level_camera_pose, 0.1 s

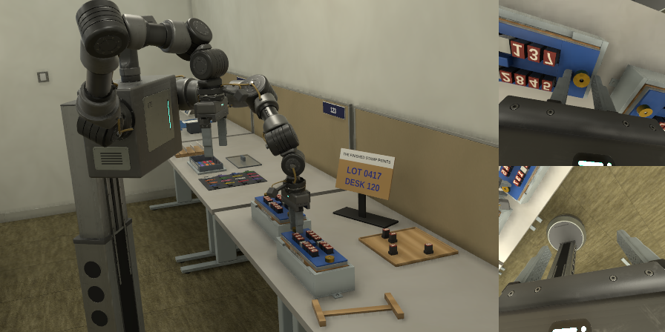R -105 322 1426, 0 100 0, -25 0 -97, 110. L 105 647 1665, 0 100 0, -34 0 94, 34. Base. Camera 750, -2 26 97, 100 6 0
R474580606500600500475500403110 L526662666500600500466500594034 B500500500

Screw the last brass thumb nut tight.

L526662666500600500462500593034
